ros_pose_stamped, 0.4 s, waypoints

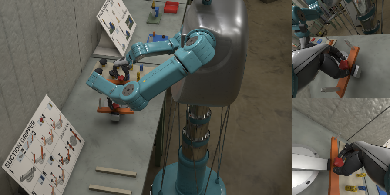R 428 -132 940, 0 0 -100, 92 -40 0, 36, tips 15 21 125, 24 72 126, 6 71 125. L 405 96 941, 1 0 -100, 49 87 0, 36, tips 15 -21 124, 24 -71 125, 6 -72 125. Base. Camera 20 1511 2167, 13 -77 -63, -99 -17 1
right_pose: {position: {x: 0.4283, y: -0.1321, z: 0.9404}, orientation: {x: 0.837, y: 0.547, z: 0.000, w: 0.002}}
right_gripper: {position: 0.0358}
right_thumb: {thumb_x: 0.0153, thumb_y: 0.0209, thumb_z: 0.1245}
right_index: {index_x: 0.0239, index_y: 0.0719, index_z: 0.1256}
right_middle: {middle_x: 0.0058, middle_y: 0.0715, middle_z: 0.1250}
left_pose: {position: {x: 0.4053, y: 0.0963, z: 0.9409}, orientation: {x: 0.251, y: 0.968, z: -0.001, w: 0.003}}
left_gripper: {position: 0.0361}
left_thumb: {thumb_x: 0.0148, thumb_y: -0.0207, thumb_z: 0.1242}
left_index: {index_x: 0.0244, index_y: -0.0714, index_z: 0.1248}
left_middle: {middle_x: 0.0062, middle_y: -0.0723, middle_z: 0.1248}
base: {forward: 0.0000, left: 0.0000, turn_left: 0.000}

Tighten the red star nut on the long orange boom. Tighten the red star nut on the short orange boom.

right_pose: {position: {x: 0.4285, y: -0.1326, z: 0.9400}, orientation: {x: 0.596, y: 0.803, z: 0.000, w: 0.001}}
right_gripper: {position: 0.0510}
right_thumb: {thumb_x: 0.0148, thumb_y: 0.0144, thumb_z: 0.1245}
right_index: {index_x: 0.0236, index_y: 0.0798, index_z: 0.1256}
right_middle: {middle_x: 0.0063, middle_y: 0.0802, middle_z: 0.1250}
left_pose: {position: {x: 0.4050, y: 0.0966, z: 0.9400}, orientation: {x: -0.057, y: 0.998, z: 0.001, w: 0.001}}
left_gripper: {position: 0.0517}
left_thumb: {thumb_x: 0.0153, thumb_y: -0.0126, thumb_z: 0.1241}
left_index: {index_x: 0.0244, index_y: -0.0800, index_z: 0.1248}
left_middle: {middle_x: 0.0062, middle_y: -0.0789, middle_z: 0.1248}
base: {forward: -0.0007, left: 0.0000, turn_left: 0.000}
